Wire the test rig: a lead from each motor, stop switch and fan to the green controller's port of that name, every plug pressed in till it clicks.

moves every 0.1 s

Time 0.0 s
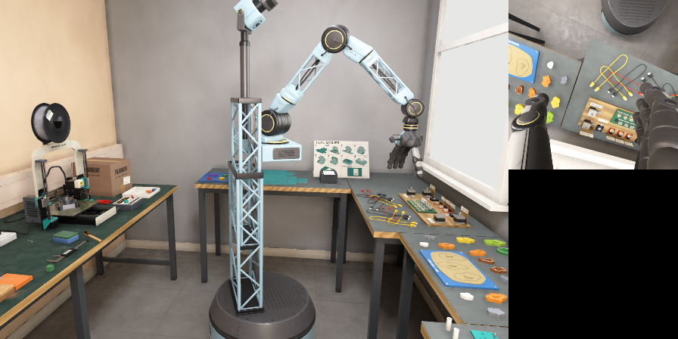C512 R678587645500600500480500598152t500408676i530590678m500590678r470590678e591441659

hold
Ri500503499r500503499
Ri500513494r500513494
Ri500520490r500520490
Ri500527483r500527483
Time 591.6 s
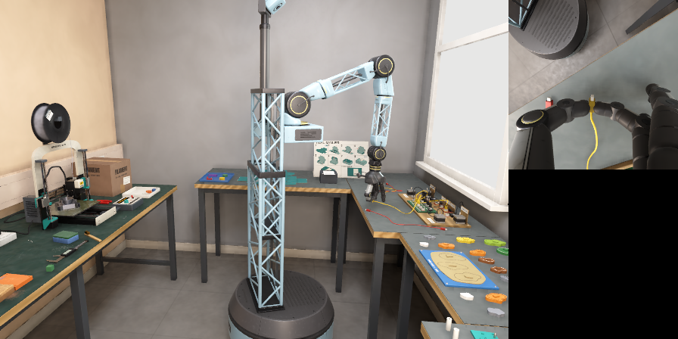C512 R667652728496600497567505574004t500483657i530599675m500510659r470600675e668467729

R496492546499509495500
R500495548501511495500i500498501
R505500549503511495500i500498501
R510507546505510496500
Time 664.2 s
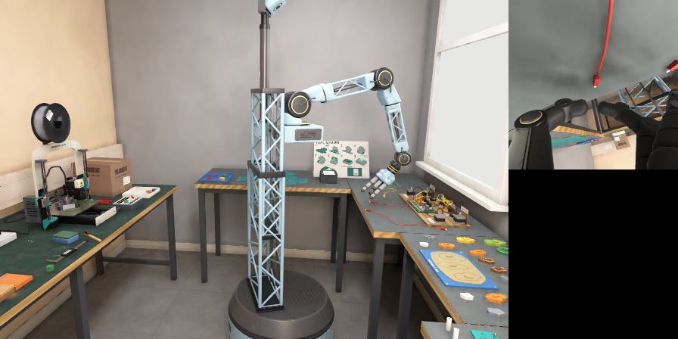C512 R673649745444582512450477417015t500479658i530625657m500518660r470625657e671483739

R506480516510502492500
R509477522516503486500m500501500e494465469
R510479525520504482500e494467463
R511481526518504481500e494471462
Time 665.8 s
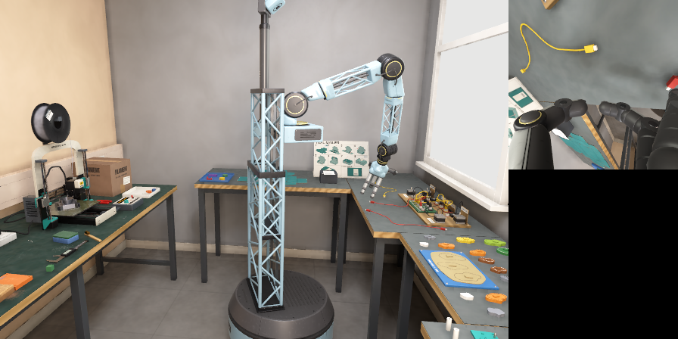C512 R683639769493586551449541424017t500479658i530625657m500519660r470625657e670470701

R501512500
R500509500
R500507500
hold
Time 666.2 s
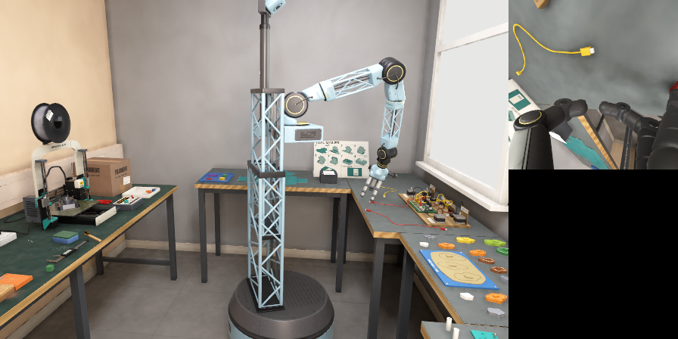C512 R683643770493586551449540424017t500479658i530625657m500519660r470625657e671473700

hold
hold
hold
R502502503
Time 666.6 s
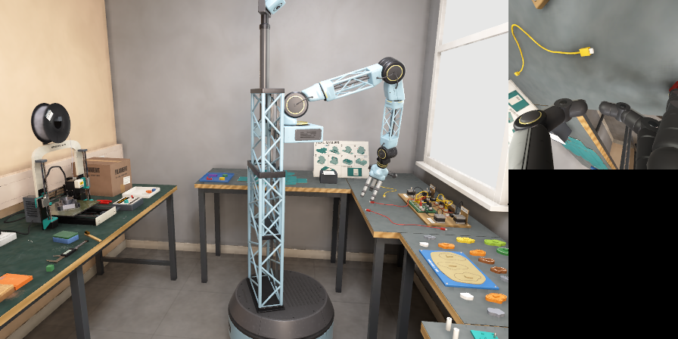C512 R683643770492586550449540424017t500479658i530625657m500519660r470625657e671473702

R504503506
R506504508
R506503507
R505500505
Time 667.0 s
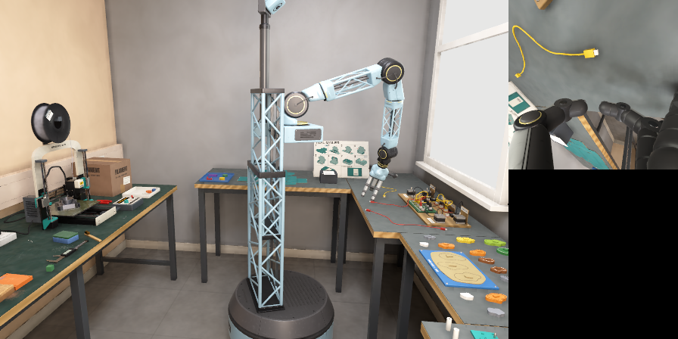C512 R685644772492587549448539424017t500479658i530629653m500519660r470625657e672473706

R502495502i500495505
R500488500i500494505
R500482500i500495504
R500482500i500499500
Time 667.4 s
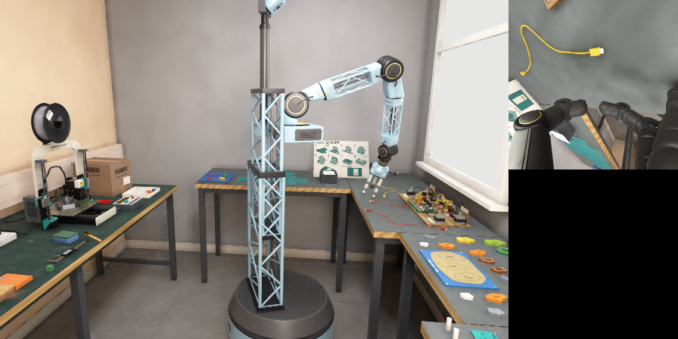C512 R685639773493586551449540424017t500479658i530622659m500519660r470625657e670470705

R500487500i500502498
R500493500
Ri500502499
hold
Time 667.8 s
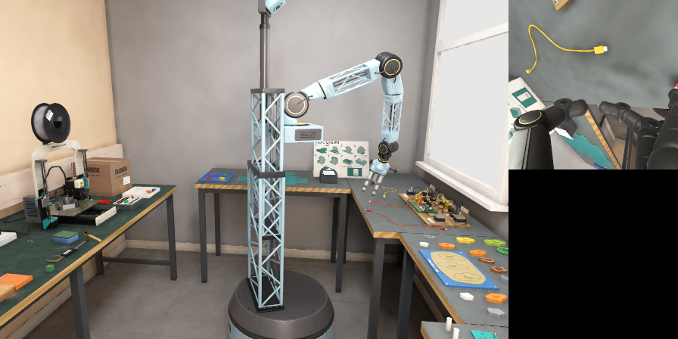C512 R685635773493586551449541424018t500479658i530625657m500519660r470625657e669466706

hold
hold
hold
hold
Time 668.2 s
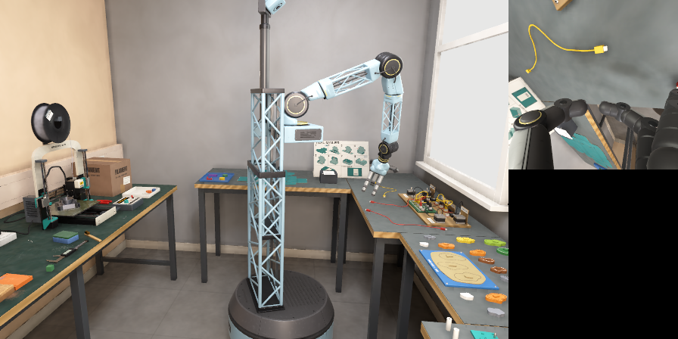C512 R685635773493586551449541424018t500479658i530625657m500519660r470625657e669466706

hold
hold
hold
hold
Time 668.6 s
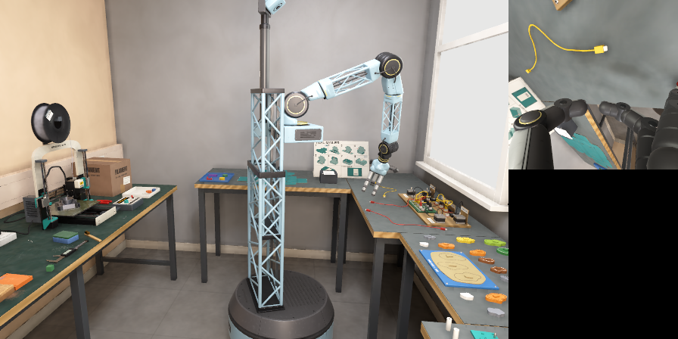C512 R685635773493586551449541424018t500479658i530625657m500519660r470625657e669466706

hold
R497493494
R494488489
R495495489
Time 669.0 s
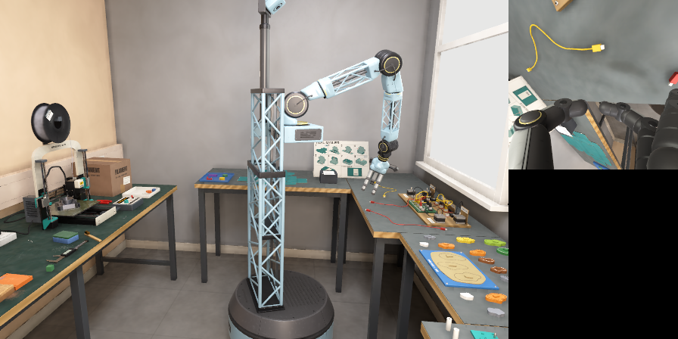C512 R684632770493586551449541424018t500479658i530625657m500519660r470625657e668464704

R497507493
R499509498
hold
R499500499
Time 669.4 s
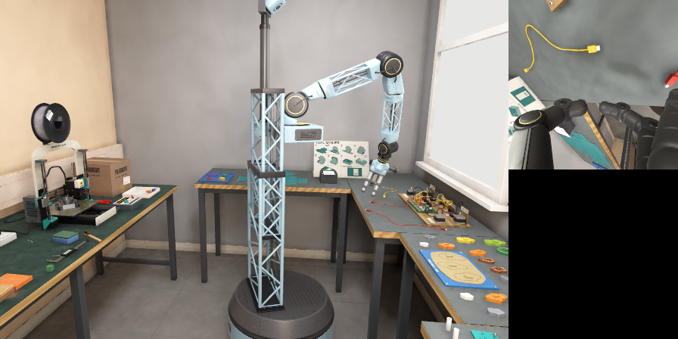C512 R683635769493586551449541424018t500479658i530625657m500519660r470625657e668465702

hold
hold
hold
R500507501
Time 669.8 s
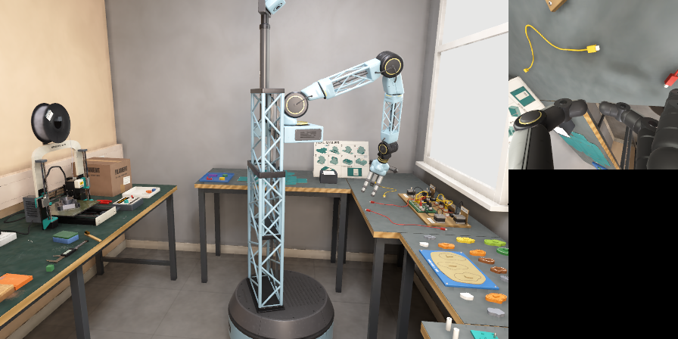C512 R683635769493586551449541424018t500479658i530625657m500519660r470625657e668466702

R501515501
R501517501
R501513500
R500508500
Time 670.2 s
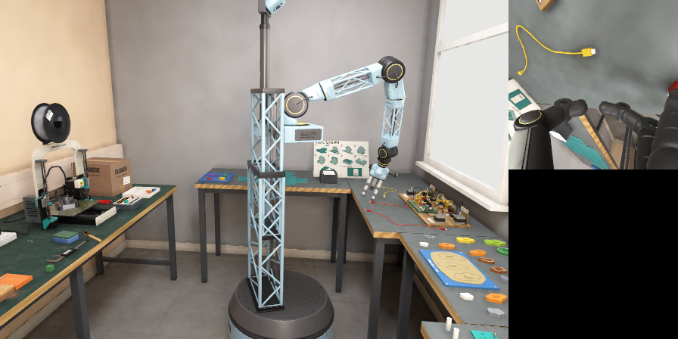C512 R683642769493586551449541424018t500479658i530625657m500519660r470625657e671472701

R500505500
R500503500
Ri500499501
hold
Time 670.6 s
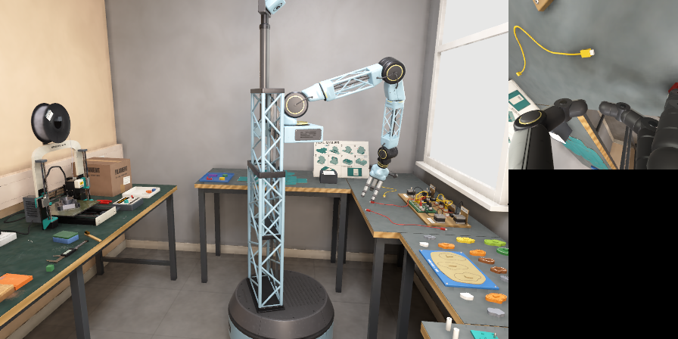C512 R684643769493586550449540424018t500479658i530625657m500519660r470625657e671473701

hold
R497502497
R495503494
R494504491i500499500
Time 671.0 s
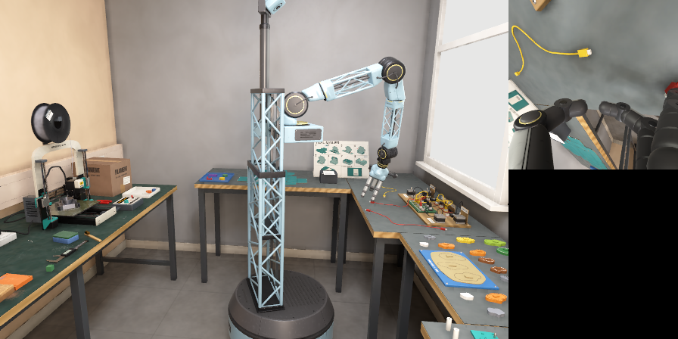C512 R683643768492586550449540423018t500479658i530623658m500519660r470625657e671473700

R493504492i500499500
R496501495i500502498
R499495498i500500499
R500487500i500499500
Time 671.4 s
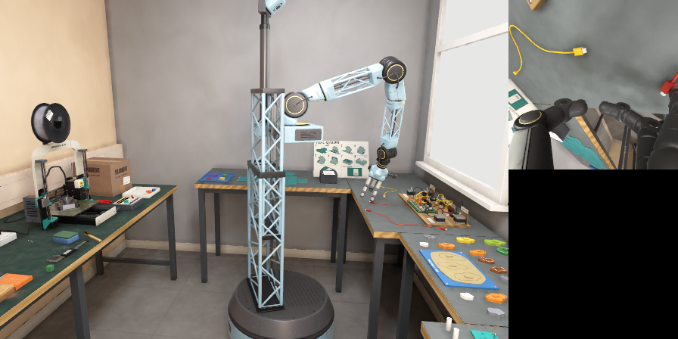C512 R681642766493586550449540424018t500479658i530624657m500519660r470625657e671473697

R500482500i500501500
R500482500i500500501
R500487500500500500500i500500501
R500493500i500499501
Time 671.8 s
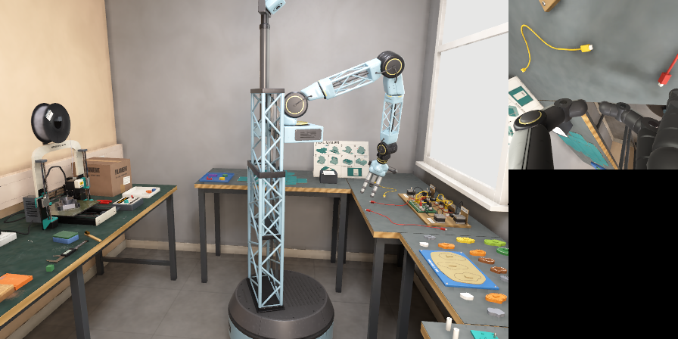C512 R681635766493586551449541424018t500479658i530625657m500519660r470625657e668466698

hold
hold
Ri500502498
hold
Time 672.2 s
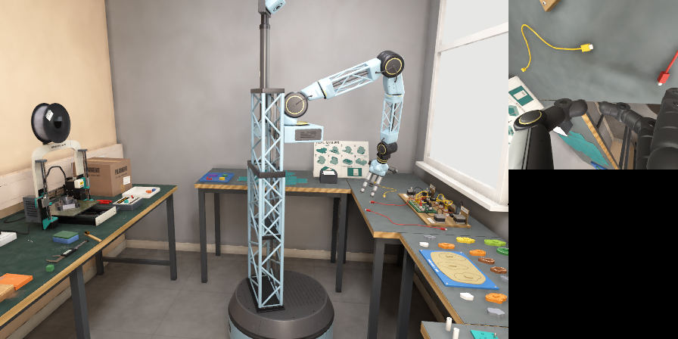C512 R681635766493586551449541424018t500479658i530622660m500519660r470625657e668465698

hold
hold
hold
hold
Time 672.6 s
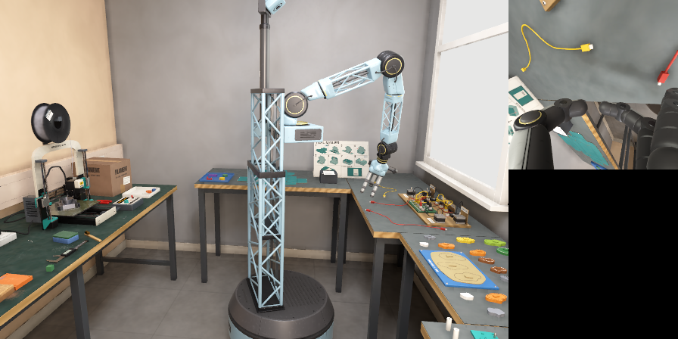C512 R681635766493586551449541424018t500479658i530622659m500519660r470625657e668466698

hold
hold
hold
hold
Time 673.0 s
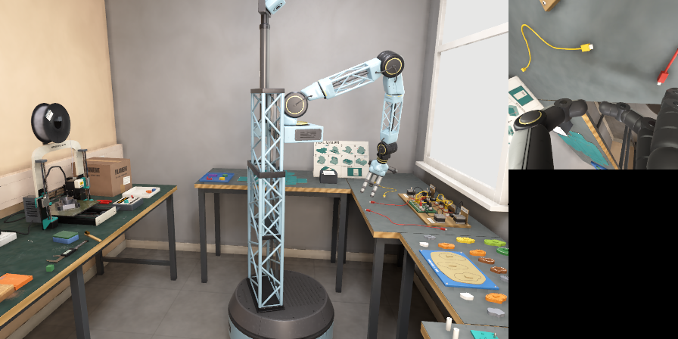C512 R681635766493586551449541424018t500479658i530622659m500519660r470625657e668466698

hold
R497501491498492497500t500502500m500498500
R494502480496483494500i500502498m500497499
R493501474495475492500t500504498i500499500m500493497r500497503
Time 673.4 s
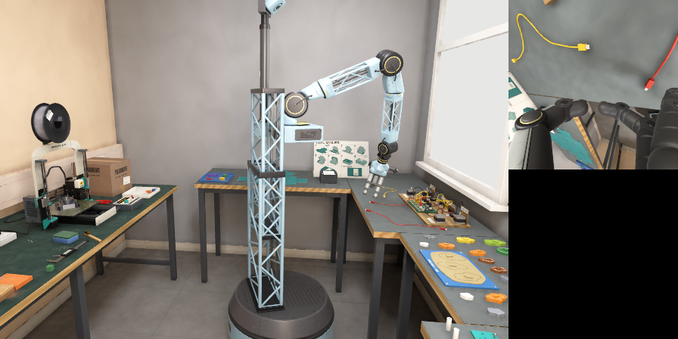C512 R679636760490588546465541416014t500480658i530622660m500517660r470625657e667464700

R492501472495469491500t500500499i500503497m500499500r500500499
R492501471496466491500t500503499i500502498m500496499r500499501
R492501472498465492500t500500501i500505496m500502501r500502498
R493501473499464493500i500505496m500502501
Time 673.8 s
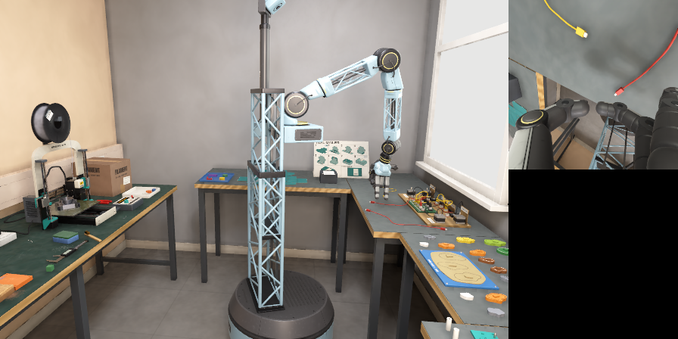C512 R676636748481591536516539409010t500482657i530620661m500515659r470624658e666460706

R493501475501464493500t500499501
R493501476503464494500i500503497r500503497
R493501474505465494500
R493501475507465495500
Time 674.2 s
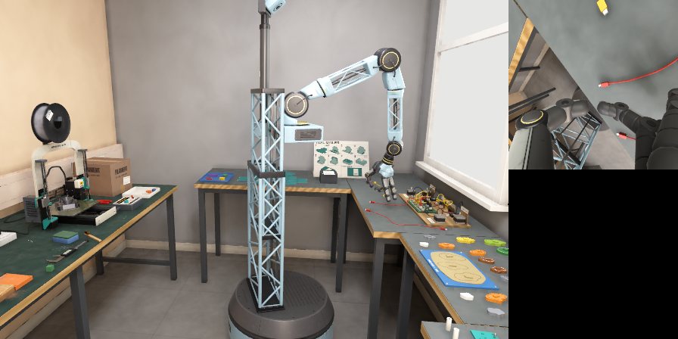C512 R673637737473592529563540434012t500481658i530624657m500517660r470622659e666460703

R493501476509466495500
R493501475511467495500
R492501474514467494500
R492502473516468493500
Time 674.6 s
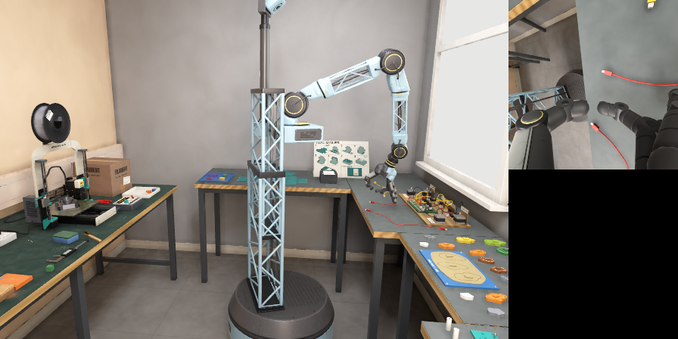C512 R670637726466589531589541481012t500481658i530624657m500517660r470623659e666463689

R492502473517470493500
R492502473518474493500
R492502474519476493500
R492503473519479492500e483519444
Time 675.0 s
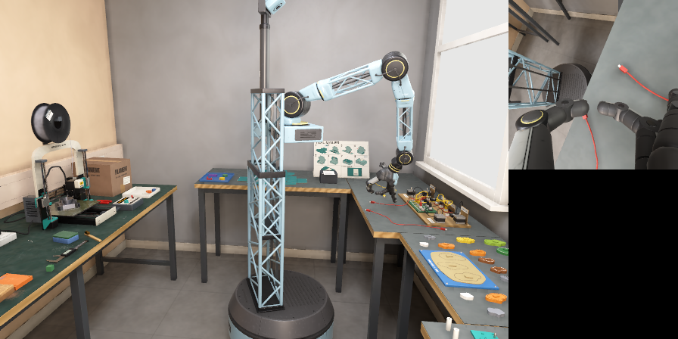C512 R666638715462583540592529528012t500481658i530624657m500517660r470623659e661471663

R492504473520481492500e482522448
R491506473521482491500e480527448
R491513472521484490500e477534446
R491518472522485490500
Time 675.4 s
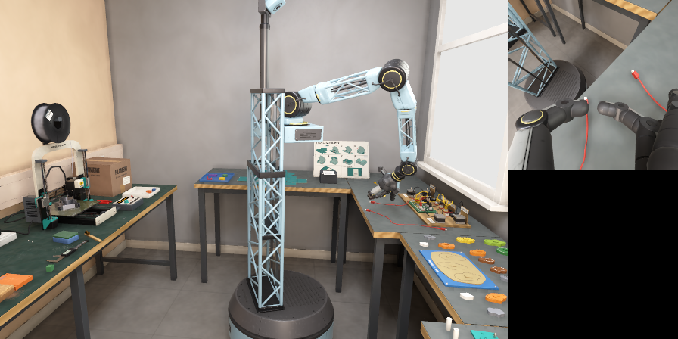C512 R663642703461574555583503556012t500481658i530624657m500517660r470623659e652482641

R493524479518489492500
R497529489512494494500
R499523497506497497500
hold
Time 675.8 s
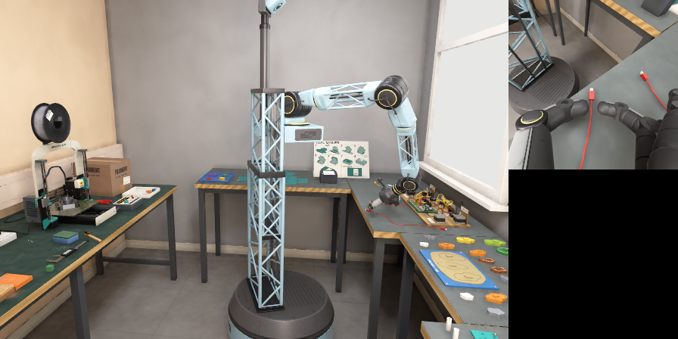C512 R661651699460567563577487563012t500481658i530624657m500517660r470623659e646500627

hold
hold
R496508506499504500500
R492516510500507500500
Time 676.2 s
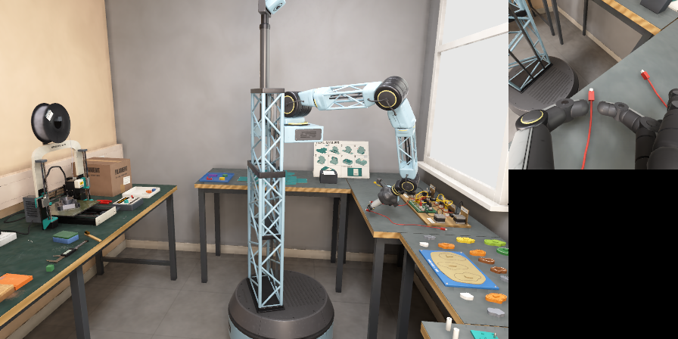C512 R660653700462567564579488560012t500481658i530624657m500517660r470623659e646501626

R492518509500505500500
R495514506
R498508504
Rr500502498
